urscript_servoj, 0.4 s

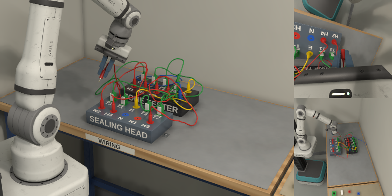R joints -10 9 117 22 66 -36, 429 141 185, -22 31 -93, -52 77 38, 11. Torso joints 481. Base. Camera -534 -1001 805, 65 63 -43, 70 -71 2
servoj([-0.1704, 0.1638, 2.0373, 0.3856, 1.1433, -0.6234])
rq_move(230)
set_torso([0.481])
set_base([0.000, 0.000, 0.0000])

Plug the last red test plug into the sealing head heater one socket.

servoj([-0.0230, 0.0917, 2.1120, 0.4178, 1.0464, -1.0554])
rq_move(255)
